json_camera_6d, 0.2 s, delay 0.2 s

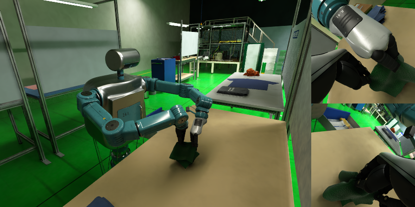R 135 198 891, 2 94 34, 42 -31 85, 2, tips 15 34 124, 21 50 125, 8 51 125. L 199 209 854, 3 94 34, 42 -32 85, 0, tips 16 -34 124, 22 -48 125, 4 -45 124. Base. Camera 1435, -3 -94 -34
{"right": {"position": [0.135, 0.198, 0.891], "rotation": [-0.905, -0.123, 0.406, 0.424, -0.313, 0.850], "gripper": 0.002, "thumb": [0.015, 0.034, 0.124], "index": [0.021, 0.050, 0.125], "middle": [0.008, 0.051, 0.125]}, "left": {"position": [0.199, 0.209, 0.854], "rotation": [-0.906, -0.115, 0.406, 0.421, -0.321, 0.848], "gripper": 0.000, "thumb": [0.016, -0.034, 0.124], "index": [0.022, -0.048, 0.125], "middle": [0.004, -0.045, 0.124]}, "base": [0.000, 0.000, 0.000]}

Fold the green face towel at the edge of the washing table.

{"right": {"position": [0.119, 0.156, 0.889], "rotation": [-0.873, -0.151, 0.463, 0.487, -0.309, 0.817], "gripper": 0.000, "thumb": [0.020, 0.073, 0.105], "index": [0.018, 0.025, 0.111], "middle": [0.005, 0.039, 0.118]}, "left": {"position": [0.180, 0.169, 0.847], "rotation": [-0.886, -0.134, 0.443, 0.462, -0.317, 0.828], "gripper": 0.000, "thumb": [0.020, -0.072, 0.105], "index": [0.017, -0.022, 0.110], "middle": [0.005, -0.034, 0.117]}, "base": [0.000, 0.000, 0.000]}
